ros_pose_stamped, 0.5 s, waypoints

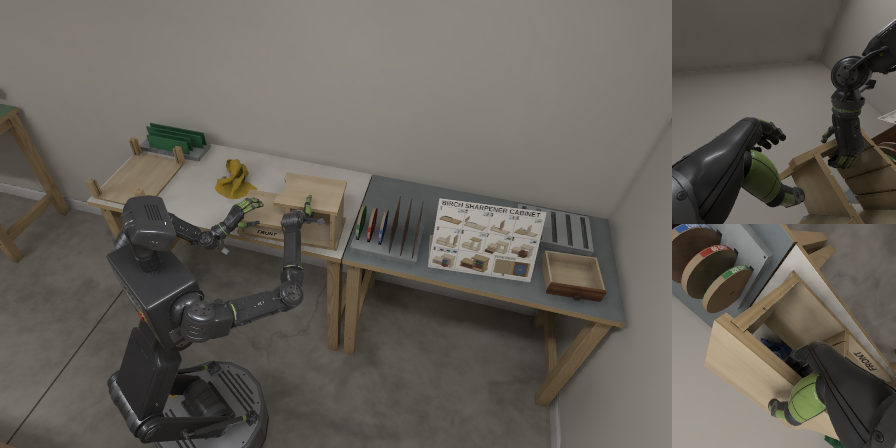R 706 64 223, 79 61 8, 11 -1 -99, 41, tips 15 19 124, 21 75 126, 4 75 125, -13 75 122, -28 77 109. L 504 153 224, 95 -16 -28, -27 4 -96, 78, tips 15 -2 124, 21 -94 126, 4 -96 125, -12 -94 122, -27 -89 109. Base. Camera -171 -1032 1528, 48 51 -71, 74 -67 1
right_pose: {position: {x: 0.7056, y: 0.0637, z: 0.2231}, orientation: {x: -0.621, y: 0.272, z: -0.349, w: 0.647}}
right_gripper: {position: 0.0407}
right_thumb: {thumb_x: 0.0152, thumb_y: 0.0192, thumb_z: 0.1244}
right_index: {index_x: 0.0205, index_y: 0.0749, index_z: 0.1255}
right_middle: {middle_x: 0.0039, middle_y: 0.0749, middle_z: 0.1251}
right_ring: {ring_x: -0.0125, ring_y: 0.0745, ring_z: 0.1217}
right_little: {little_x: -0.0275, little_y: 0.0767, little_z: 0.1093}
left_pose: {position: {x: 0.5038, y: 0.1528, z: 0.2244}, orientation: {x: -0.518, y: 0.608, z: -0.461, w: 0.387}}
left_gripper: {position: 0.0776}
left_thumb: {thumb_x: 0.0151, thumb_y: -0.0021, thumb_z: 0.1243}
left_index: {index_x: 0.0208, index_y: -0.0937, index_z: 0.1256}
left_middle: {middle_x: 0.0041, middle_y: -0.0957, middle_z: 0.1253}
left_ring: {ring_x: -0.0122, ring_y: -0.0937, ring_z: 0.1215}
left_little: {little_x: -0.0267, little_y: -0.0889, little_z: 0.1092}
base: {forward: 0.0000, left: 0.0000, turn_left: 0.000}

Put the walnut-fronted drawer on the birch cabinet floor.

right_pose: {position: {x: 0.6290, y: 0.0000, z: 0.2246}, orientation: {x: -0.608, y: 0.282, z: -0.346, w: 0.656}}
right_gripper: {position: 0.0410}
right_thumb: {thumb_x: 0.0153, thumb_y: 0.0185, thumb_z: 0.1244}
right_index: {index_x: 0.0206, index_y: 0.0749, index_z: 0.1256}
right_middle: {middle_x: 0.0039, middle_y: 0.0753, middle_z: 0.1252}
right_ring: {ring_x: -0.0124, ring_y: 0.0752, ring_z: 0.1216}
left_pose: {position: {x: 0.5314, y: 0.0441, z: 0.2513}, orientation: {x: -0.615, y: 0.578, z: -0.398, w: 0.360}}
left_gripper: {position: 0.0570}
left_thumb: {thumb_x: 0.0150, thumb_y: -0.0180, thumb_z: 0.1241}
left_index: {index_x: 0.0208, index_y: -0.0850, index_z: 0.1256}
left_middle: {middle_x: 0.0041, middle_y: -0.0875, middle_z: 0.1252}
left_ring: {ring_x: -0.0122, ring_y: -0.0864, ring_z: 0.1216}
left_little: {little_x: -0.0271, little_y: -0.0886, little_z: 0.1093}
base: {forward: -0.0001, left: 0.0001, turn_left: 0.000}
